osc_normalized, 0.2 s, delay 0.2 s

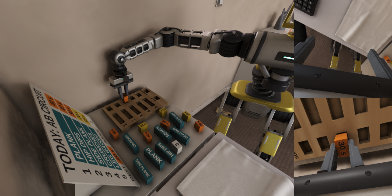R 341 -622 60, 2 7 -100, 96 -29 0, 23. L 472 133 308, 0 0 -100, 0 -100 0, 110. Base. Camera 801 -174 521, -67 -44 -60, -55 84 0

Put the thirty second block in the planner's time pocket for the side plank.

[-0.002, 0.002, -0.033, 0.000, 0.000, 0.000, 1.00, 0.000, 0.000, 0.000, 0.000, 0.000, 0.000, -1.00, 0.000, 0.000, 0.000]
